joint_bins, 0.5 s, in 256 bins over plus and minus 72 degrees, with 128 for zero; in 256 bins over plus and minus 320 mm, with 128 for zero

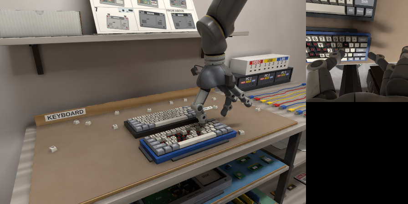R joints 19 18 -11 122 -17 47 75, 437 -239 81, -4 -11 -99, -38 -92 12, 67, tips 0 -48 174, 30 124 157, 0 42 173, -30 125 156. Torso joints 685. Base. Camera 203 349 352, 61 -71 -35, -76 -65 -2

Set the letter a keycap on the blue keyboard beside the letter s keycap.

143 131 131 123 131 129 91 50 128 133 124 128 128 128 128 121 126 128 128 128 128 128 128 128
